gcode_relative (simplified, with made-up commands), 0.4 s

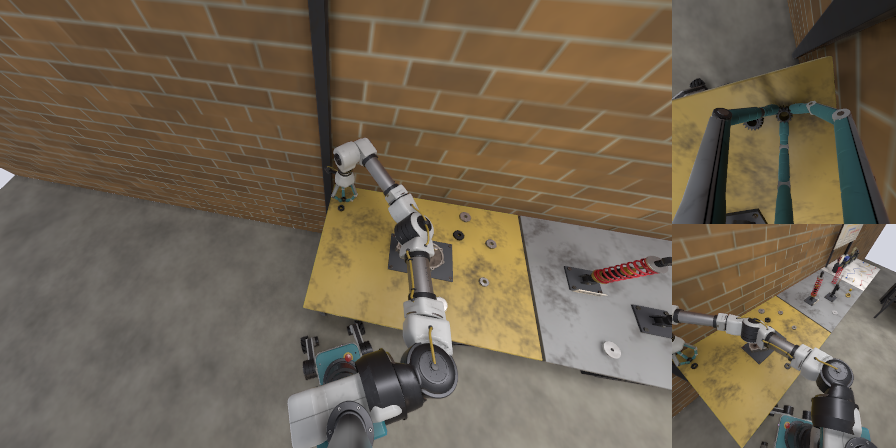R 762 -215 13, 0 0 -100, 31 -95 0, 18, tips 0 -15 199, 13 8 199, -14 8 199. Base. Camera 206 -24 926, 43 -12 -90, -27 -96 0

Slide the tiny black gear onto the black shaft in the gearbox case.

G91 G1 X-24.5 Y-14.4 Z45.2 A0.0 B0.1 C-3.4 S3.4
